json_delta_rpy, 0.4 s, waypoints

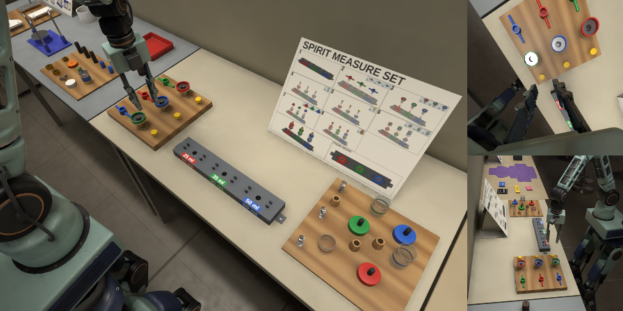R 441 153 1023, 0 -1 -100, 94 -34 0, 40. Base. Camera 49 -462 1587, 49 38 -78, 55 -83 -6

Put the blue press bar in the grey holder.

{"arm": {"position": {"x": 4.9, "y": 142.6, "z": -49.0}, "rotation": {"roll": 0.4, "pitch": -0.5, "yaw": 11.7}}}
